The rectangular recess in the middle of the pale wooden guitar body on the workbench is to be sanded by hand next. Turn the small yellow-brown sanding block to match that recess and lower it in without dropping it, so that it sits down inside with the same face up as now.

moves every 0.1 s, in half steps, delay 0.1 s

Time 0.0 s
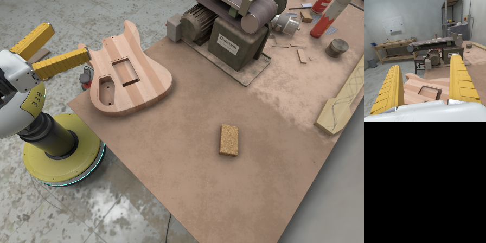C564 R434597347559507580581497441111e363509326

hold
R508502498498498502500
R522506492492496506500
R540514488486494510500
R554518484482492514500
R566522479476490516500
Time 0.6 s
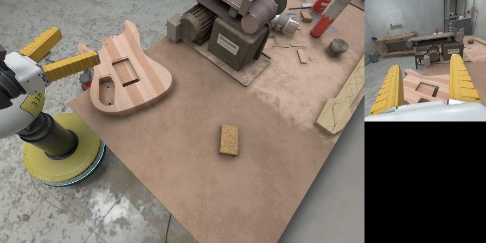C564 R440600345555516582583497444111e363508328

R572524477472490518500
R576526475470490518500
R578528475470490516500
R578528475470490514500
R576528475468490514500
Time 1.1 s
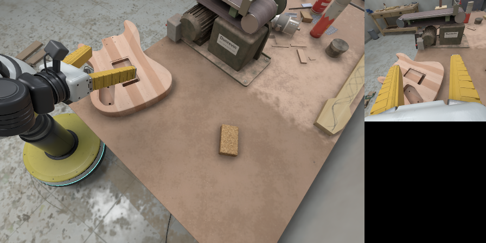C564 R463607338539548578590497457111e369510330

R576528475466490512500
R578530473466490510500
R576530473466490510500
R576530475466490510500
R574530475466492508500
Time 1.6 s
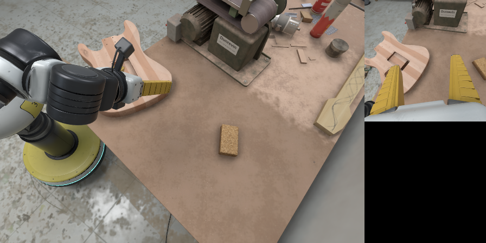C564 R484615331524574563595496468111e382515329

R576532475466490506500
R574532475466490506500
R576534475466490506500
R574536475466490504500
R574536475464488502500
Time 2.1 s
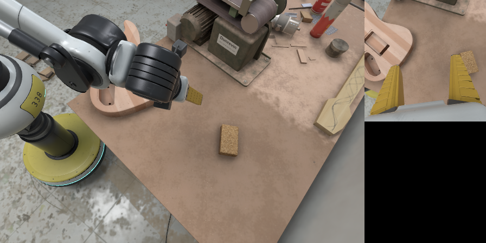C564 R504624324513591539598494481111e398526329

R574538475464488502500
R574540475464490502500
R574542473464490502500
R570542475466488500500
R570544475464488500500
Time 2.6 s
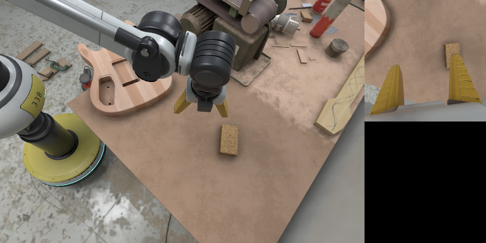C564 R524634317508599510600493494111e415542332

R570548475464488500500
R568552477464488500500
R564556477464488498500
R556556480466488498500
R548554482468490498500
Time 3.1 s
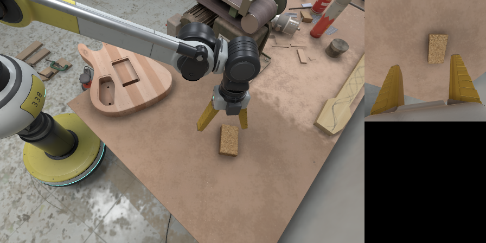C564 R542648310508597478599494509111e428565337

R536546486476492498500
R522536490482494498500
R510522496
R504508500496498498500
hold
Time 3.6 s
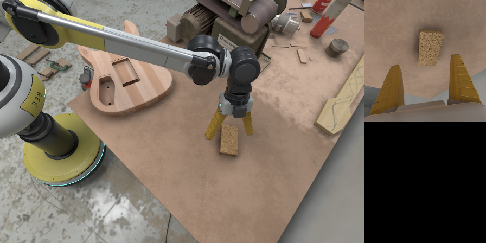C564 R547656309510593466599495514111e432576340

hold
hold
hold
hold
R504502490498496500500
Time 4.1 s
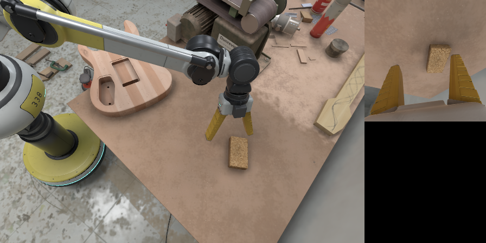C564 R547656309511593465599494514111e432576340

R510502480496490498500
R518502470494482496500
R522502462490474496500
R524504456488472496500
R526508452488468494500
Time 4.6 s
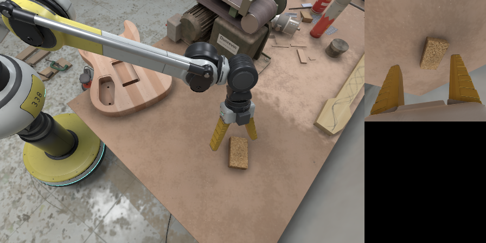C564 R552656300520590462594493533111e432576337

R526514452490468494500
R526518456490470494500
R524530462492476494500
R516538472494484496500
R510538484496492498500
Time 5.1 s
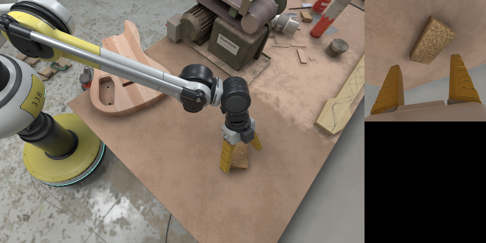C564 R559663289533586461583493555111e432580332

R504532492
R500520498
R498512500
R492506502
R484502506
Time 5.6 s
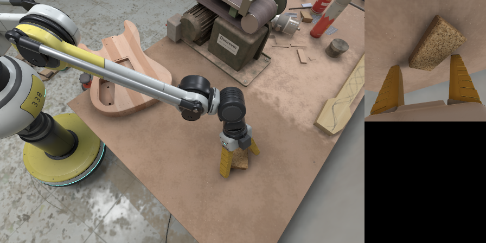C564 R559669288534585461582493556111e432584332

R472498512502506502500
R466496516504514506493
R466496520506518508500
R466498522506520510487
R468496524508522510500
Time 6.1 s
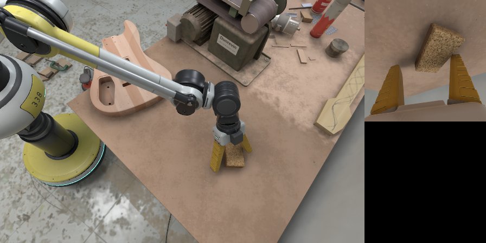C564 R550668292525588460589495545111e431575334

R470496524508522510481
R472496520508520508500
R474496520508520508497
R478498516506516506500
R486498512504512504500
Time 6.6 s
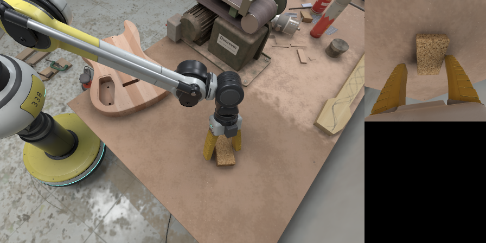C564 R543667298512592463596499528089e431574336

R492498506
R498500502500502502500
hold
hold
R504500502500510500486
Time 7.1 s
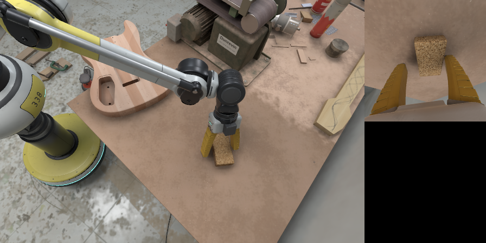C564 R542667299509593463597500525089e431575336

R506500502500520500460
R504502502500514500460
R502500502500504500460
R500500500500500500460
R500500500500500500490
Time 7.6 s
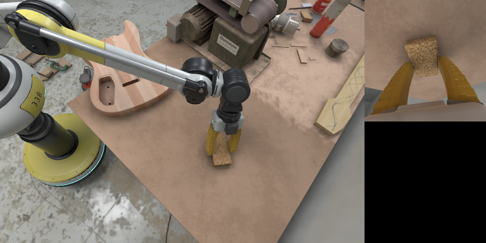C564 R542667299506593463599500515060e432580336

R500502500500500500490
R500502500500500500490
R500502500500500500490
hold
hold
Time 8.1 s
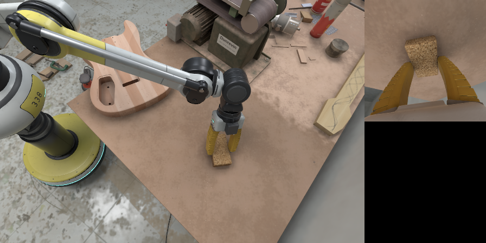C564 R542667299505593463599500515059e432580336

hold
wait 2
R500484500
R500464500
R500438500
R498422502
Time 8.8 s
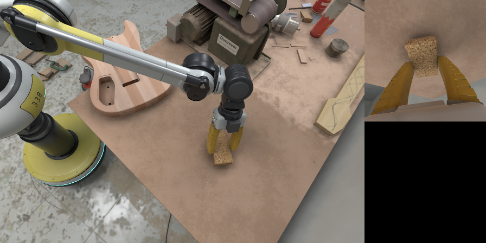C564 R542661299505593463599500515059e432578336

R480420516500498500500
R462424532500496500500
R442440549500494500500
R429464559500492500500
R425480563500492502500
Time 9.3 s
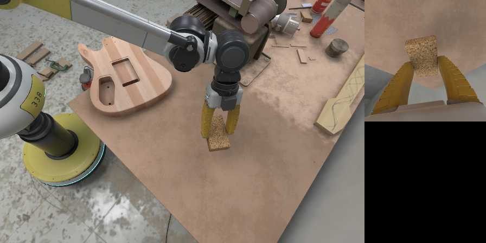C564 R532642308508593463598499519059e424554340

R423488565500492502500
R423496565502492502500
R421500567502492502500
R423500567502492504500
R423500567500492504500
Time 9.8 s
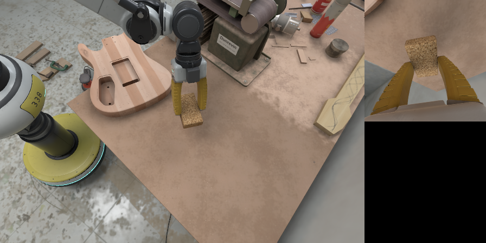C564 R509640328511592464596499528059e406530349

R423502567500492502500
R421502569500492502500
R421500567502492502500
R423500565502492502500
R423500567500492502500
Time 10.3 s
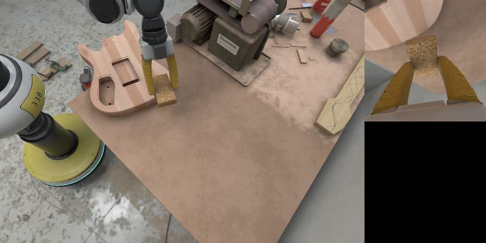C564 R487640346514592465593499536059e392519355

R423502567500492502500
R423502567502492502500
R423502565502492502500
R423506567500490502500
R425510567500490502500
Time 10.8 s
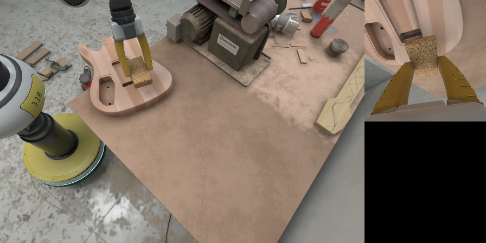C564 R465641364517592465590500544059e379513361

R431514561502492502500
R444520550502494504500
R462524536
R480524522500498502500
R494516508
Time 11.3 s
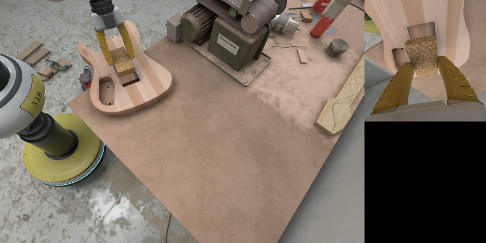C564 R452645375518592466587500549059e376512365

hold
hold
R502500502
hold
hold
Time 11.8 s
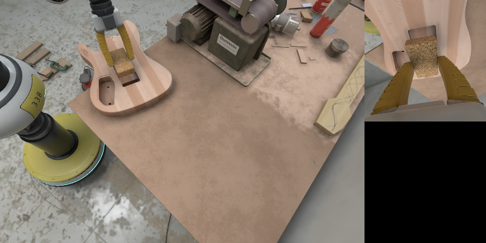C564 R451647376518592466587501549059e377513366

R504516498
R508532498
R508538498
R504536500500502500500
R500532500
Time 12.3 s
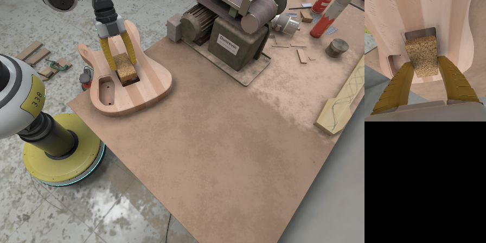C564 R453654376518592466587501548059e384517369

R500528500
R500522500
R500516500
R500510500
hold
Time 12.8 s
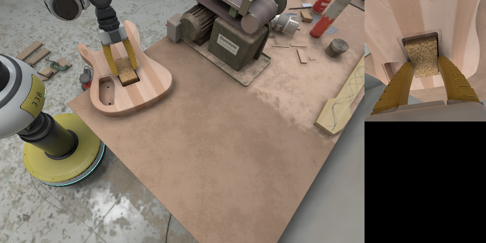C564 R453660376518592466588501548059e388520371

hold
R500502500502500500531
hold
hold
hold
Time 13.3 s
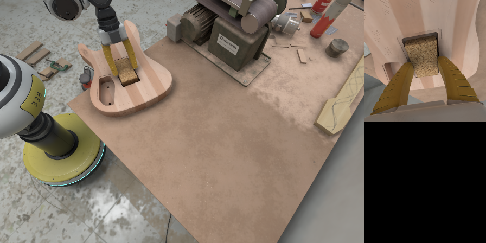C564 R453660376518592466588500548059e388520371

hold
hold
R500500500500500500500
hold
R500490500
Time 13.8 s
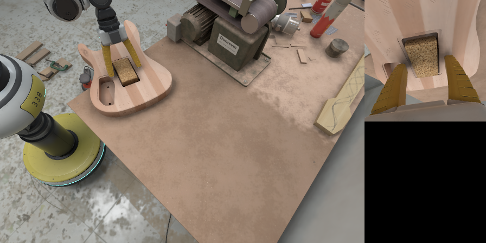C564 R453660376518593467588500548089e389520371

R498472502
R496448506
R492426514
R488416522
R484416530
